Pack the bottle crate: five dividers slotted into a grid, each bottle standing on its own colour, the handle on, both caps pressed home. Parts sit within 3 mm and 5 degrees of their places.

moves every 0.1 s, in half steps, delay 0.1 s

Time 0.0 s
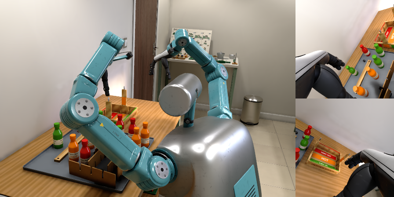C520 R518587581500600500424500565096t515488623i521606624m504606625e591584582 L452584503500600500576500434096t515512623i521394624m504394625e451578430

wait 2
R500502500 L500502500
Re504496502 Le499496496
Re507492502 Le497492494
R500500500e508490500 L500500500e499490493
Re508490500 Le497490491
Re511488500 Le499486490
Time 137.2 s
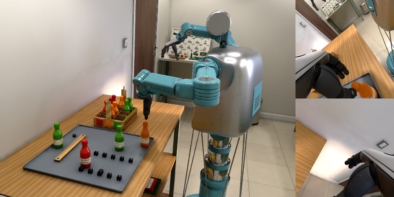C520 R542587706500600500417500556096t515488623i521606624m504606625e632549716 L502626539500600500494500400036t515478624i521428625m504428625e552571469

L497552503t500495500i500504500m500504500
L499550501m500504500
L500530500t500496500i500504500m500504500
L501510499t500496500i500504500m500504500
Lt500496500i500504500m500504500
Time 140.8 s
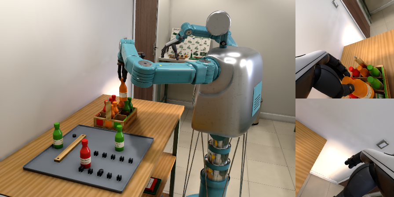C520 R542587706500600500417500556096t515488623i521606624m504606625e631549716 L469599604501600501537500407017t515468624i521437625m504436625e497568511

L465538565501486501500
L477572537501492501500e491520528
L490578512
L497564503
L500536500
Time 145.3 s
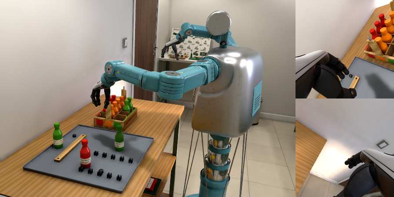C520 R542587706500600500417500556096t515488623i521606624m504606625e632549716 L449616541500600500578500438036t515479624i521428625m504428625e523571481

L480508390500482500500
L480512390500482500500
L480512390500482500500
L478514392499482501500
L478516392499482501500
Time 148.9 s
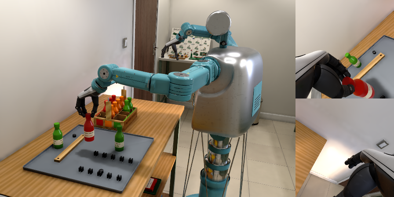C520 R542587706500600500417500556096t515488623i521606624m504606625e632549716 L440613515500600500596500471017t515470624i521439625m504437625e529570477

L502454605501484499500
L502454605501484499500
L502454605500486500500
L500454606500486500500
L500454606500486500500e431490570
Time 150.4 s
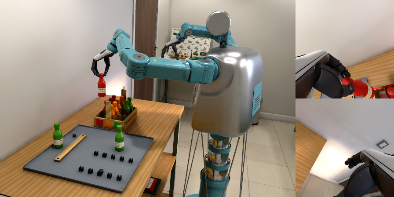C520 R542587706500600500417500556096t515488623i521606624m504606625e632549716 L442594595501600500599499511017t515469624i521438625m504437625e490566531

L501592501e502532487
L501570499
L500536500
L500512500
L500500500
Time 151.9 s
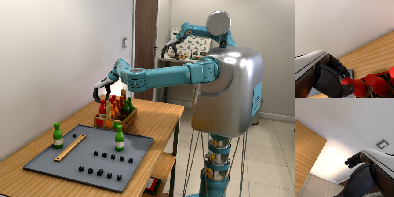C520 R542587706500600500417500556096t515488623i521606624m504606625e632549716 L442631596500600499599500512017t515469624i521438625m504437625e491581530

L500516500t500496499i500503499m500502499
Lt500501500i500499500m500499500
L500504500t500501500i500498500m500498500
Lt500501500i500498500m500498500
Lt500502500i500497500m500497500
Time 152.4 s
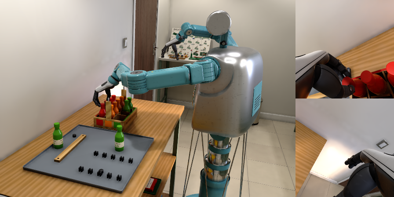C520 R542587706500600500417500556096t515488623i521606624m504606625e632549716 L442635596500600499599500512020t515471624i522437625m504436625e491583530

Lt500506500i500493500m500494500
Lt500506500
Lt500504500
L500496500
L500478500e499484496
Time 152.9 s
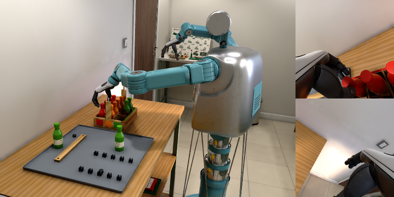C520 R542587706500600500417500556096t515488623i521606624m504606625e632549716 L442636596500600499599500512033t515477624i522430625m504430625e491583530

L501456499t500502500i500499500m500498500
L505430490500502500500
L509412478500506500500t500501500
L520414454500514500500
L529428432500520500500
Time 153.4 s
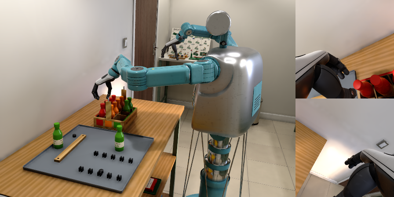C520 R542587706500600500417500556096t515488623i521606624m504606625e632549716 L443622594500600500599500510036t515479624i522428625m504428625e491577527

L537452414501524499500
L543478405500528497500
L546498400499530499500
L545510398499530499500
L545518398500530497500
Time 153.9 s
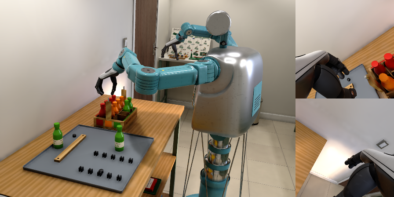C520 R542587706500600500417500556096t515488623i521606624m504606625e632549716 L453611572499600500599501487036t515479624i522428625m504428625e503573500

L543522400501530499500
L545524401501528499500
L545524401501528499500e613490430
L543528402499528499500e608494446
L542530407500528500500
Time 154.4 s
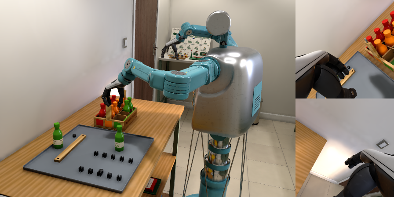C520 R542587706500600500417500556096t515488623i521606624m504606625e632549716 L465617545500600500592500461036t515479624i522428625m504428625e531569477

L534532425499524499500
L523530446499516499500
L511520471
L503508489500502500500
hold
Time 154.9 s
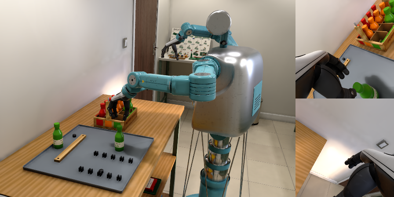C520 R542587706500600500417500556096t515488623i521606624m504606625e632549716 L472624528500600500584500446036t515479624i522428625m504428625e549568470

hold
L500522503501502499500
L500544503t500497500i499502500m500503500
L500554503t500495500i499504500m500505500
L501550501i500504500
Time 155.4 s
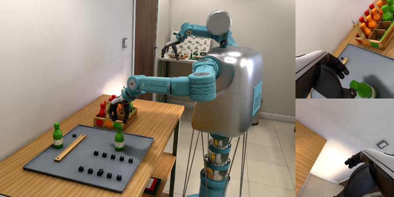C520 R542587706500600500417500556096t515488623i521606624m504606625e632549716 L472629528500600500583500445035t515478624i521429625m504428625e548568470

L500530500t500496500i500504500m500505500
L500510500t500497500i500504500m500505500
Lt500497500i500504500m500505500
Lt500497500i500504500m500505500
Lt500496500i500504500m501500500
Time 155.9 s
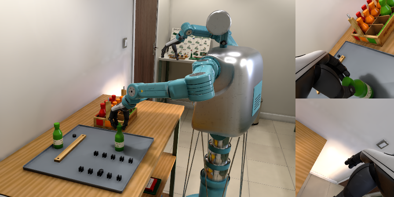C520 R542587706500600500417500556096t515488623i521606624m504606625e632549716 L472636528500600500583500445022t515472624i521435625m504436625e546568471

Lt500501500i500504500m500499500
Lt500499500i500501500m500501500
Lt501493498i500504498m500505498
Lt501486496i500507497m500506498
Lt501488497i500506498
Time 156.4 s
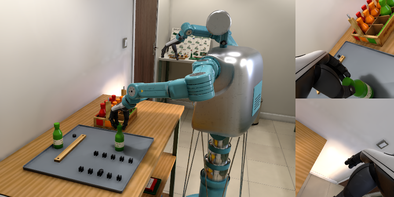C520 R542587706500600500417500556096t515488623i521606624m504606625e632549716 L472635528500600500583500445020t515472624i521438625m504437625e546568471

L500496500t501488497
L500478508i499506499
L499460520500504500500i499507498
L498448548500510500500e479508506
L499446575499516499500t501488496i499508497m501506498e459512511
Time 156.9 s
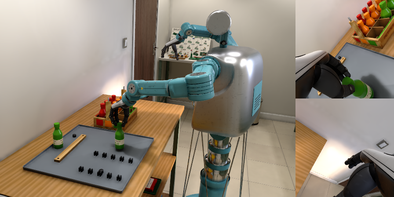C520 R542587706500600500417500556096t515488623i521606624m504606625e632549716 L472631530500600500583500444017t515470624i521438625m504437625e546567471

L498452592499518499500t501486496i499509497
L496462599500520500500t501484495m501507498
L498468603500522500500t501483495i500510497
L499474605501522499500
L499478605501522499500m500507497
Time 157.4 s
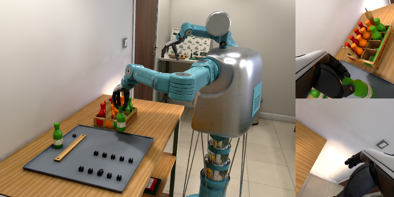C520 R542587706500600500417500556096t515488623i521606624m504606625e631549716 L472620553501600499572499431017t515470624i521439625m504438626e530570477

L498480606500522500500
L498482606500522500500
L499484605500522500500e427502571
L499486605501520501500e432498580
L498490600501520501500
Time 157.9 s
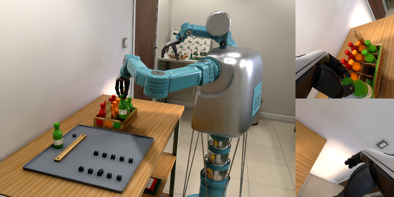C520 R542587706500600500417500556096t515488623i521606624m504606625e631549716 L472615582502600499557498418017t515470624i522439625m504438626e508573494

L498500583500518500500
L499506561500512500500
L502506531501506501500
L501502510
hold
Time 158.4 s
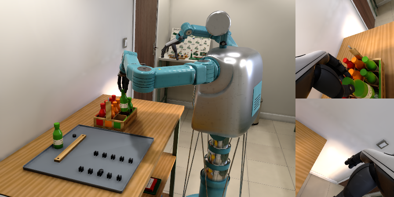C520 R542587706500600500417500556096t515488623i521606624m504606625e632549716 L471615601501600499546498411017t515470624i522439625m504438626e498574509

hold
L499514499501500501500
L499532499504500502500
L500550497
L501560499
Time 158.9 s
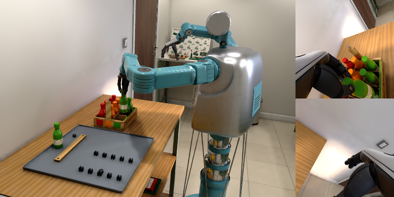C520 R542587706500600500417500556096t515488623i521606624m504606625e632549716 L471619601500600501545501411016t515470624i522439625m504438626e498576508

L500564500
L500560500
L500546500
L500532500t501487497i499507498m500505498
L500516500t500496499i500502499m500502499
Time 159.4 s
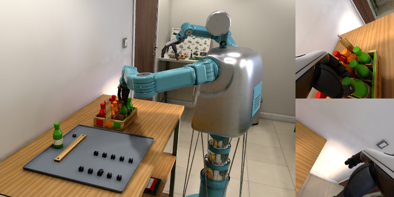C520 R542587706500600500417500556096t515488623i521606624m504606625e632549716 L471633601500600501545501411016t515470624i522439625m504438626e499580508

L500506500t500501500i500499500m500499500
Lt500501500i500499500
Lt500502500i500498500m500498500
Lt500502500i500498500m500497500
L500502500t500505500i500493500m500492500
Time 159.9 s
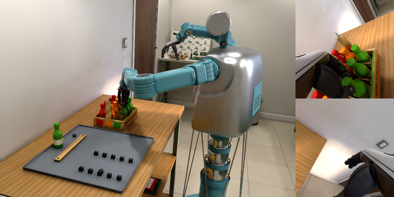C520 R542587706500600500417500556096t515488623i521606624m504606625e632549716 L471636601500600501545501411021t515473624i522437625m504436626e499581508

Lt500506500i500493500
Lt500504500m500496500
Lt500501500
L500488500
L500470500
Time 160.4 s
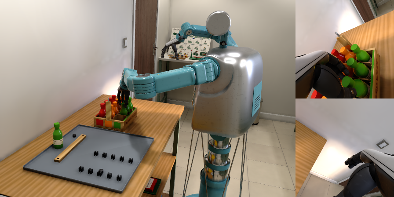C520 R542587706500600500417500556096t515488623i521606624m504606625e632549716 L471636601500600501545501411033t515478624i522430625m504429626e499581508

L495444494499498501500t500501500i499498500m500499500e500474494
L486422485499494501500
L469416469500488500500
L451430450499480499500
L436452434499472499500
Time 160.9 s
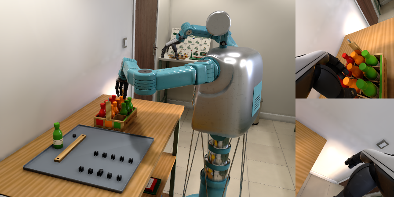C520 R542587706500600500417500556096t515488623i521606624m504606625e632549716 L468620598499600501549501413035t515478624i521428625m504428626e499575506

L428474428500470500500
L423492424500468500500
L422504422500466500500
L422510422499466501500
L422514422499468501500
